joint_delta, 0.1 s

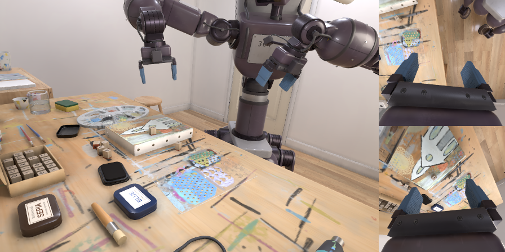R joints 34 109 -25 114 111 -71 10, 522 -460 228, -3 13 -99, -21 97 14, 94. L joints 94 32 -57 96 95 -87 107, 579 -88 247, -22 -31 -92, -44 88 -19, 94. Torso joints 164. Camera 1346 -337 382, -93 -1 -37, -3 100 6

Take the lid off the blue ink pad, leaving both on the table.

R579369516411432373467500 L477497526462518533526500
